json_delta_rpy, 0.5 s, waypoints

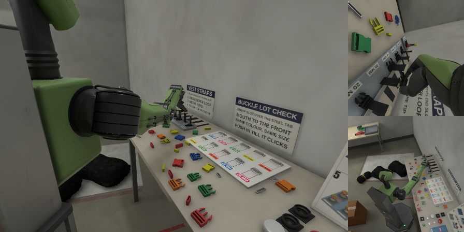R 835 -178 112, 46 -50 -74, 73 69 -1, 19, tips 15 24 124, 15 69 125, 6 45 63, -10 43 56. Base. Camera -266 -389 439, 92 23 -32, 25 -97 1

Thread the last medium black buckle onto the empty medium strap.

{"arm": {"position": {"x": 0.5, "y": 0.7, "z": -14.3}, "rotation": {"roll": -0.3, "pitch": 0.0, "yaw": 0.3}, "grip": 0.04, "thumb": {"thumb_x": 1.1, "thumb_y": 10.2, "thumb_z": -2.0}, "index": {"index_x": 1.6, "index_y": -10.0, "index_z": -2.3}, "middle": {"middle_x": 0.0, "middle_y": -0.8, "middle_z": 0.6}, "ring": {"ring_x": 0.0, "ring_y": 0.1, "ring_z": 0.0}}, "base": {"forward": -0.1, "left": 0.0, "turn_left": 0.0}}
